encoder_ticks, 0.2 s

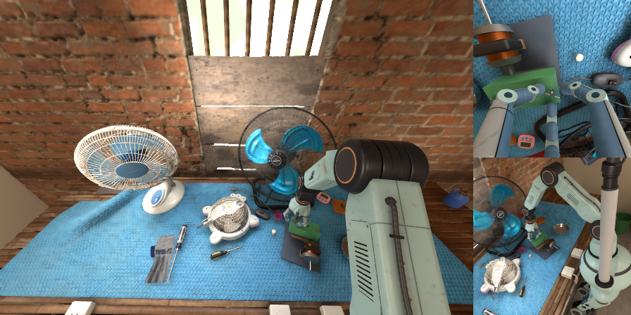R joints 8 41 101 1 33 -38, 494 -69 857, -1 0 -100, 87 49 0, 30, tips 0 -22 147, 21 12 147, -20 11 146. Torso joints 302. Base. Camera 57 211 1569, 80 1 -60, 1 -100 0
2135,2512,3197,2064,2420,1615,30,0,-22,147,21,12,147,-20,11,146,302,0,0,2048

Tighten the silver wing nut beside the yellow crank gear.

2135,2512,3197,2062,2419,1307,30,0,-22,146,20,11,147,-20,11,146,302,0,0,2048
